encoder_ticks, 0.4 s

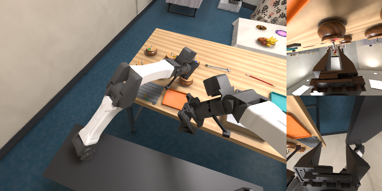R joints 33 -5 113 49 57 -34, 276 -71 981, -2 64 -77, -96 20 19, 75. L joints 34 50 60 13 93 -1, 609 -54 929, 73 -42 -55, 52 85 5, 23. Camera 22 22 1495, 54 18 -83, 31 -95 0
2428,1988,3331,2605,2696,1663,75,2432,2620,2733,2193,3111,2032,23

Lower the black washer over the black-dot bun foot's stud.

2428,1988,3331,2605,2696,1663,75,2436,2466,2927,2272,3154,2138,23
